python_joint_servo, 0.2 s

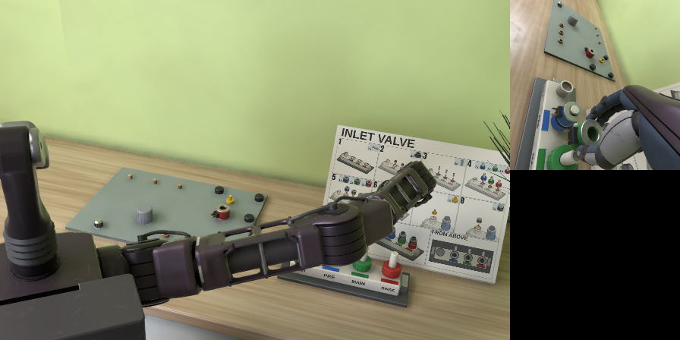R joints 55 113 -72 54 146 -79 -83, 202 -651 133, 0 1 -100, 94 34 1, 28, tips 13 18 104, 20 58 105, 6 59 105, -8 36 47, -18 35 42. Torso joints 658. Base. Camera -649 -43 877, 79 -33 -51, -36 -93 5
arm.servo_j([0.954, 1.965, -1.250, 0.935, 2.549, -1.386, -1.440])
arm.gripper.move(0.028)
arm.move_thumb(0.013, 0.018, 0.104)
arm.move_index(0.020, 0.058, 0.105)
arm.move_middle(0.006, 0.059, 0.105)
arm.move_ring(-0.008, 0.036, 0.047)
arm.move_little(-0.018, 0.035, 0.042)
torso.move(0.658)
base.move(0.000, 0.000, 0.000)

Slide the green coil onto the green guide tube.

arm.servo_j([0.948, 1.988, -1.240, 0.988, 2.544, -1.361, -1.416])
arm.gripper.move(0.014)
arm.move_thumb(0.014, 0.040, 0.098)
arm.move_index(0.019, 0.048, 0.102)
arm.move_middle(0.005, 0.046, 0.100)
arm.move_ring(-0.008, 0.036, 0.046)
base.move(-0.013, -0.016, 0.000)
